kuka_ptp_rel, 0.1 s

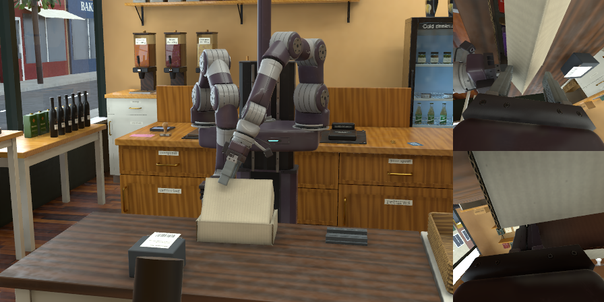R joints -30 38 83 70 31 -91 7, 457 -93 98, 99 -2 -14, 3 100 3, 6. L joints -25 5 64 77 49 14 -110, 448 -37 166, 29 -34 -89, 96 5 29, 62. Torso joints 785. Base. Camera 2122 349 593, -96 -22 -19, -22 98 -1

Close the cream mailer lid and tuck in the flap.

R: GRIP(0.0)
L: PTP_REL {A1 0.35, A2 2.13, A3 -3.95, A4 1.55, A5 -3.03, A6 3.04, A7 3.72}
L: GRIP(62.0)
